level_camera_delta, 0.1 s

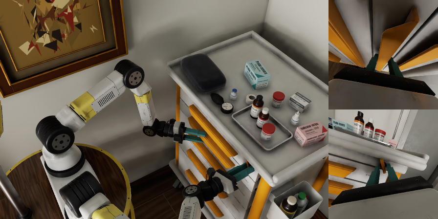R 316 1165 788, 86 0 50, 43 -50 -75, 26. L 165 1303 1058, 96 0 -27, 0 -100 0, 36. Camera 2157, -1 72 69, 100 2 0

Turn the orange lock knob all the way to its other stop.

R500500500500500500474 L499500500500500500464
